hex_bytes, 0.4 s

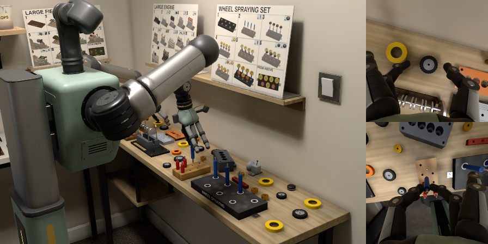R 5 587 1560, 13 99 4, 45 -3 -89, 9, tips 0 -14 144, 23 87 141, 0 12 146, -23 87 141. L -144 674 2130, 38 86 34, 66 0 -75, 71, tips 0 45 145, 23 -102 129, 0 -44 147, -23 -102 129. Base. Camera 718, -2 31 95, 100 5 0

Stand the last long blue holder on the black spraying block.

6FAC717AB800800800FFF8008008008008008008008008008008008008008047FC8008008006DD800800800800800800800800800800800800800800800
